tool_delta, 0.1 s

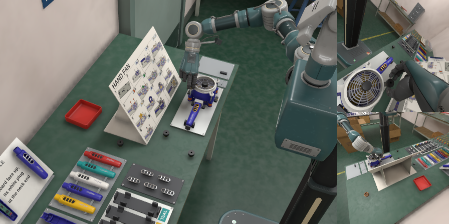R 155 1102 1244, 0 100 0, -14 0 -99, 28, tips 15 25 125, 24 68 125, 6 68 126, -10 40 66, -21 39 59. Base. Camera 1963, 4 72 69, 100 -5 0

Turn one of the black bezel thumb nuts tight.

R500500500500501444501t500499500i500500500m500500500r500500500l500500500 B500500500
